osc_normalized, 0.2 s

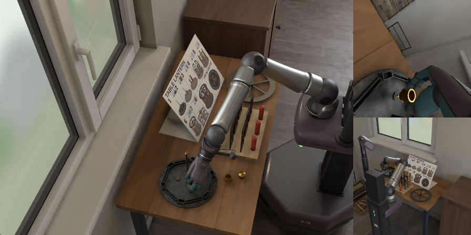R 517 507 67, 42 2 -91, -6 100 0, 23, tips 15 25 124, 24 62 125, 6 62 125, -10 42 57, -22 41 51. Base. Camera 236 1417 1631, 22 -61 -77, -96 -27 -5

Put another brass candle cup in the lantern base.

[0.010, -0.004, -0.010, 0.011, 0.003, -0.012, 0.84, 0.000, 0.000, 0.000, 0.000, 0.000, 0.000, 0.000, 0.000, 0.000, -0.006, 0.004, -0.005, -0.003, 0.008, -0.007, 0.000, 0.000, 0.000]
